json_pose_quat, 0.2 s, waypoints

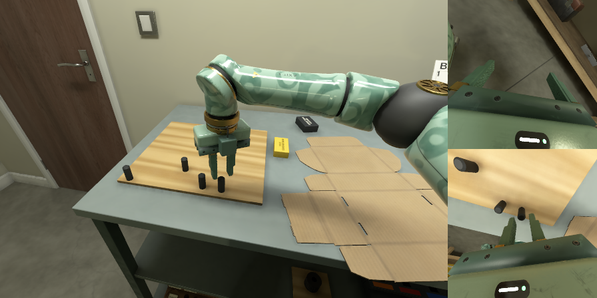R 579 -108 923, 0 0 -100, 9 -100 0, 28. L -113 357 383, -86 -8 -51, -27 91 31, 110. Base. Head -14 34. Camera 222 -22 1239, 80 -20 -56, -25 -97 0
{"right": {"position": [0.579, -0.108, 0.923], "rotation": [0.001, -0.999, -0.044, -0.002], "gripper": 0.028}, "left": {"position": [-0.113, 0.357, 0.383], "rotation": [0.491, 0.198, -0.846, -0.068], "gripper": 0.110}, "base": [0.000, 0.000, 0.000], "head": [-0.248, 0.599]}

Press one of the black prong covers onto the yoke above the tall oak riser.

{"right": {"position": [0.579, -0.107, 0.916]}}
